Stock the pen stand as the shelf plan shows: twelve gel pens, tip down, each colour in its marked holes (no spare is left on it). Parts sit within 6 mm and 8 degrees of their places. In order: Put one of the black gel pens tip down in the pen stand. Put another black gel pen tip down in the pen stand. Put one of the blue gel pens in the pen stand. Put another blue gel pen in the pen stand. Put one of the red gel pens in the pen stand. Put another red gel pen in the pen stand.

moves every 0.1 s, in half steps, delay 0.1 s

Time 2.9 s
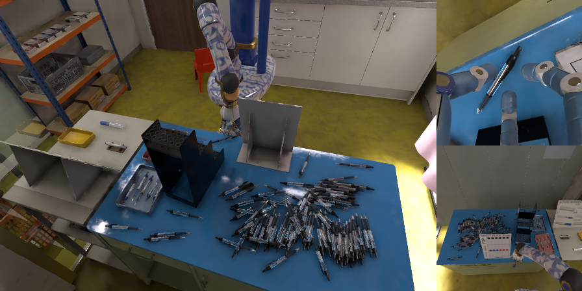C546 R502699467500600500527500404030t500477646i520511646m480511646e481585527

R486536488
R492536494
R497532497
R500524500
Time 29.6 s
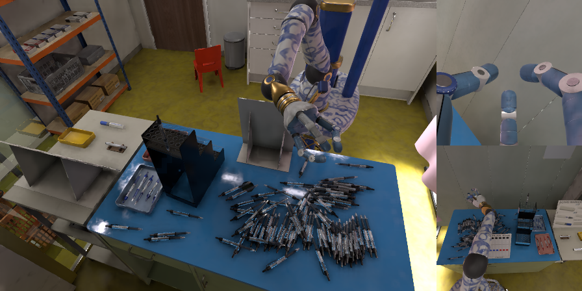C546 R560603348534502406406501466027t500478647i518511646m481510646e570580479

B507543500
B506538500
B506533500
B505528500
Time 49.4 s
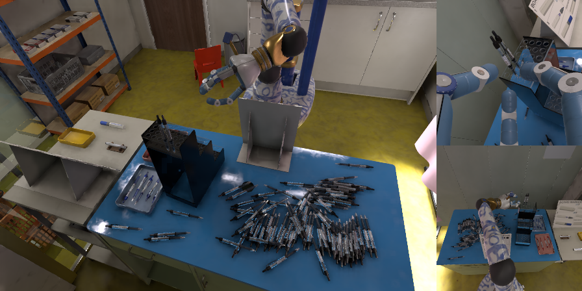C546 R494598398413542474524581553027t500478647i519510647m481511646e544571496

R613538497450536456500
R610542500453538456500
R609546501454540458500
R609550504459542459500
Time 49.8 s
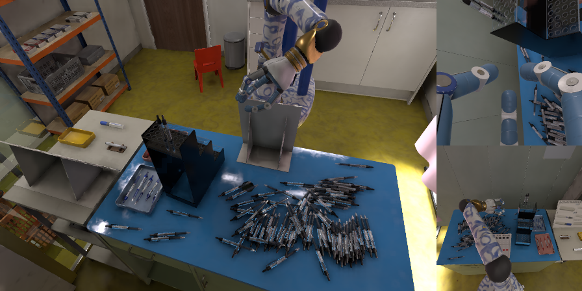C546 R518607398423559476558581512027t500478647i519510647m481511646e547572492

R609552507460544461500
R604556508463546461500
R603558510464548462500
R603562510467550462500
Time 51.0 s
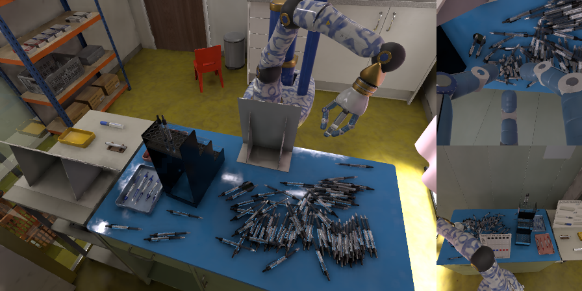C546 R585647407463592490532503405027t500478647i519510647m481511646e560580477

R587572516485570470500e518518475
R586576515488574470500
R583576515489576471500
R582576516491576473500
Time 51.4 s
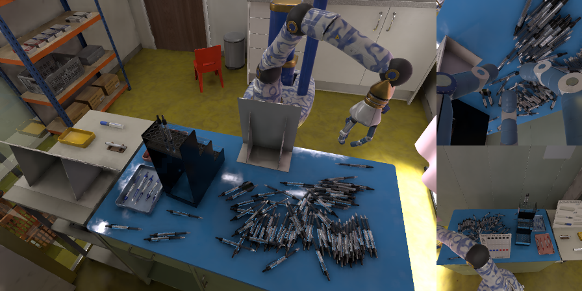C546 R605663411479598495480491403027t500478647i519510647m481511646e565584472

R582578516494576476500
R582580513496576479500
R580580512498576480500
R576580510498572483500
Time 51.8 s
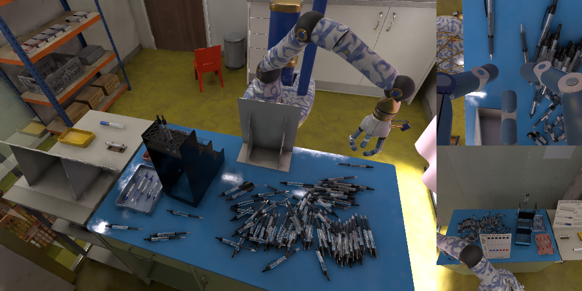C546 R623679415493600499430494429027t500478647i519510647m481511646e573590468

R568574507499564487500
R551562504500548492500
R531546501499532496500
R514526500499516499500
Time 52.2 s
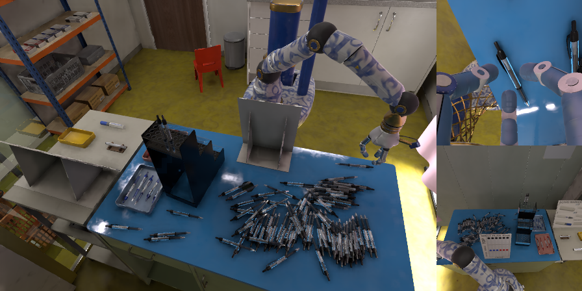C546 R637694417500600501407500463027t500478647i519510647m481511646e581596465

hold
hold
R499500499
R497502500
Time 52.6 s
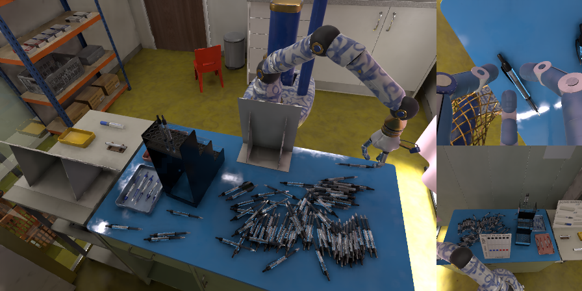C546 R638696417500600500406500467027t500478647i519510647m481511646e582597465

R490512510
R481522518
R478530521500498500500
R480534519
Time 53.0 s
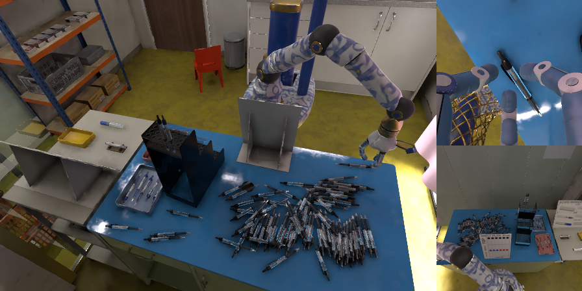C546 R635699419500600500406500466027t500478647i519510647m481511646e581595465

R488534511
R496532504
R500526500
R500516500
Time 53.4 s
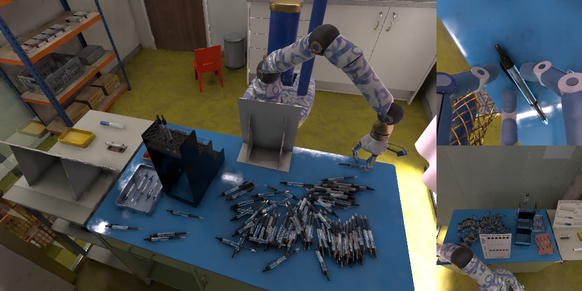C546 R633706421500600501406500466027t500478647i519510647m481511646e582597464

R500508500
hold
R499506501500500500500t500503500i497499500m502499500
Rt500505500i496498500m503498500
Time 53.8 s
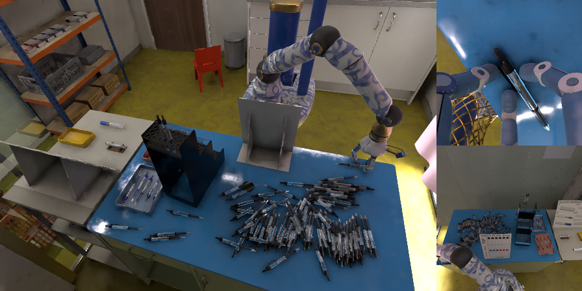C546 R633707421500600500406500466027t500479646i519510647m482511646e582597464

hold
Rt500505500i495498500m503498500
Rt500505500i496497500m503498500
Ri496497500m503498500
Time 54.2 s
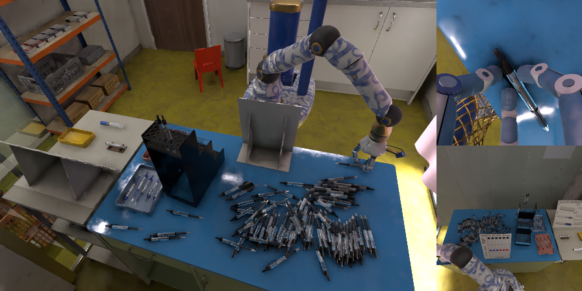C546 R633707421500600500406500466018t500484647i515509647m485508646e582597464

Rt500505500i500499500m504498501
Rt500505500
Rt500506500m504498500
Rt500506500m505497500
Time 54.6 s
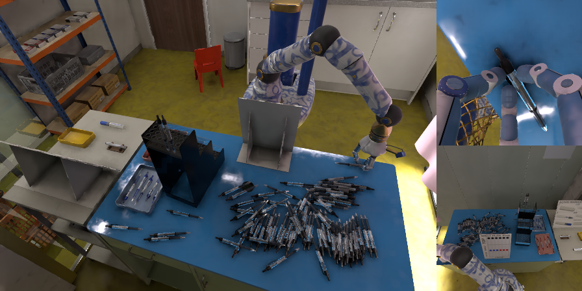C546 R633707421500600500406500466013t500488647i516509647m488507647e582597464

Rt500506499
Rt500507499i499499499m505497499
Rm506497499
hold
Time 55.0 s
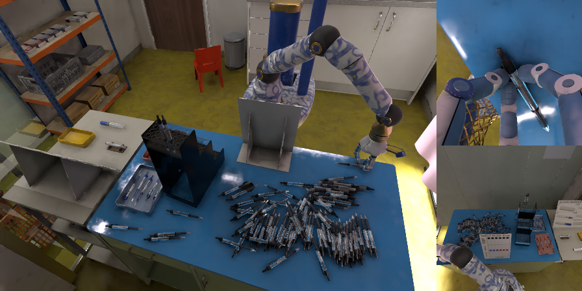C546 R634707421501600500406501466008t500492648i516510647m492504647e582597464

Rt500503498i496497498m503499498
Rt500507496i492494496m506497496
R496506498i491494496m507497495
R496496498
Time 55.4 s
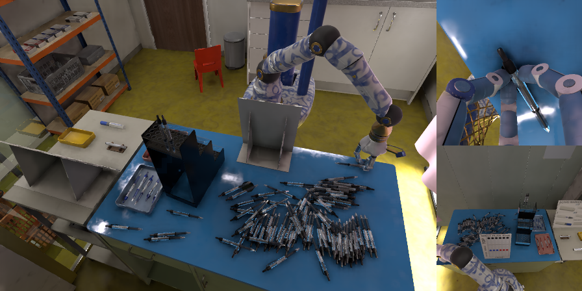C546 R634707421501600500406501466007t500493647i516510647m492503646e582597464

R496480498
R500454500
R501436501
R499456501
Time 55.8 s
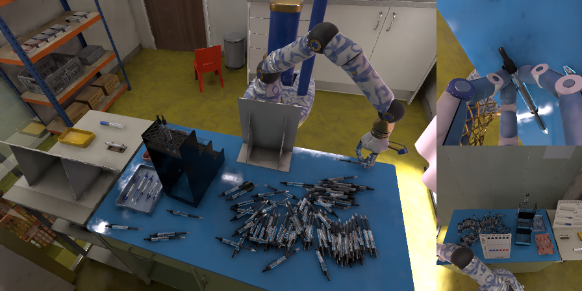C546 R633699421500600500406500466007t500493647i515510647m492503646e580593467

R500484500
R501498499
hold
R496496498
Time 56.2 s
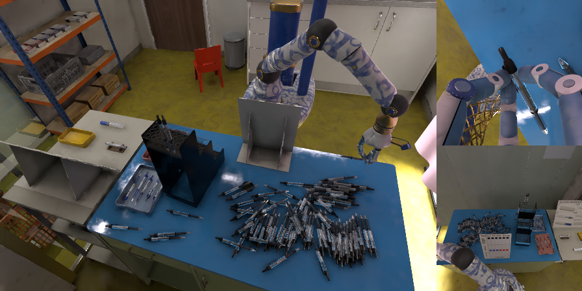C546 R633696421500600500406500466007t500493647i515510647m492503646e579593468

R482480495500494503500
R464456488498486507500
R441434479497474514500
R426424471498460521500
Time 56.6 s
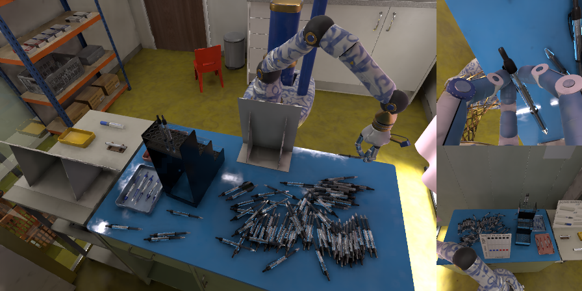C546 R626688418495600498410495456007t500493647i515510647m492503646e575589470

R417420468501450527500
R416418467502444528500
R417418468505440531500
R417422468508438534500
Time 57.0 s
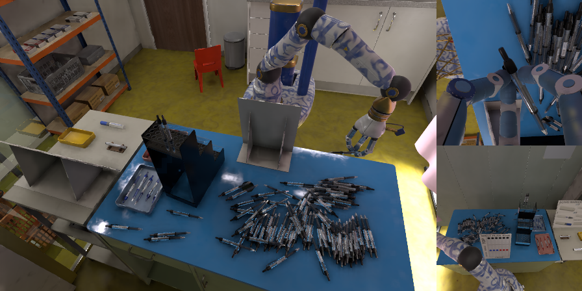C546 R608671411478597494437481425007t500493647i515510647m492503646e569584473

R419424470510436537500e480492502
R419424470515434539500
R417424471519434540500
R420426471522436540500
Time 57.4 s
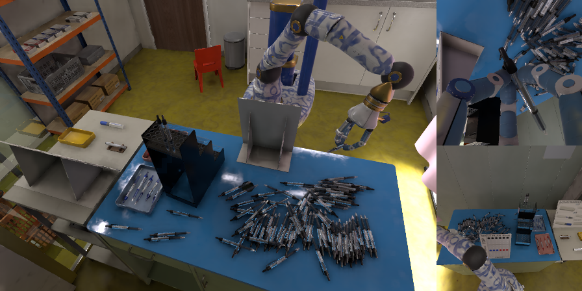C546 R590654405458590488485480403007t500493647i515510647m492503646e565582474

R419426472524440540500
R416426472526442542500
R413428472530444543500
R412430474533446543500
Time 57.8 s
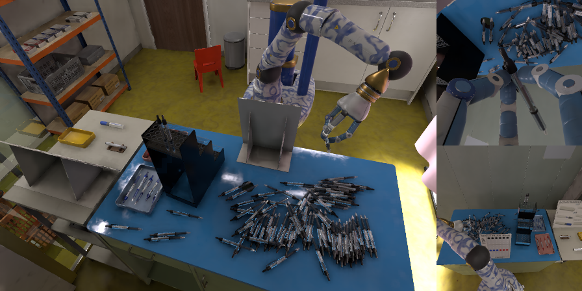C546 R572638398441578482531502405007t500493647i515510647m492503646e561581476

R410432475534448545500
R409432476537452545500
R407434478541456546500
R406438479543458548500
